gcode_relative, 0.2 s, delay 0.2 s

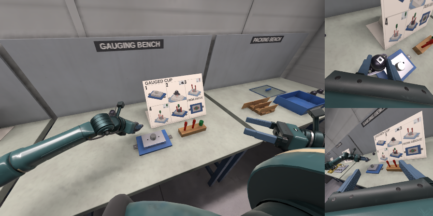R 274 -420 1086, 83 54 -16, 49 -83 -26, 110. L 540 -24 960, 52 -50 -69, -69 -72 0, 40. Base. Camera 112 -28 1373, 76 -26 -60, -32 -95 0

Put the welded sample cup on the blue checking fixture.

T2 G91 G1 X-17.4 Y-27.0 Z-7.9 A0.1 B0.0 C-2.9 S30.8
